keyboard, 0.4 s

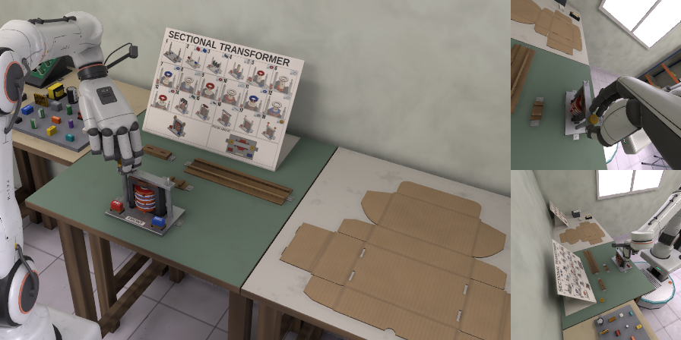R -265 769 1084, -1 100 -1, 54 0 -84, 31, tips 21 40 176, 34 93 178, 9 93 178, -14 57 94, -30 56 84. Base. Camera 899, 3 58 81, 100 -5 0

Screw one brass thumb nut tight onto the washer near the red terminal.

> r1 s1 q47
